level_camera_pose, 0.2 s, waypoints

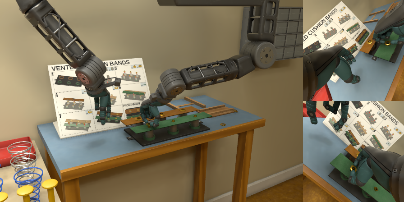R -7 440 1048, -2 100 4, -61 -4 79, 9, tips 17 29 107, 18 63 108, 6 43 71, -10 41 63. L -169 391 1001, 1 100 0, 0 0 -100, 51, tips 15 -14 125, 24 -80 125, 7 -80 125, -10 -40 66. Base. Camera 500, 0 31 95, 100 0 0
R498610512498600504439496579009t500500500i500500500m500500500r500500500 L458598500501600500500500400051t500500500i500500500m500500500r500500500 B500500500

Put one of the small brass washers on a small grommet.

R498611512498600504439496579007t500501499i500498499 Lt500501500r500500499
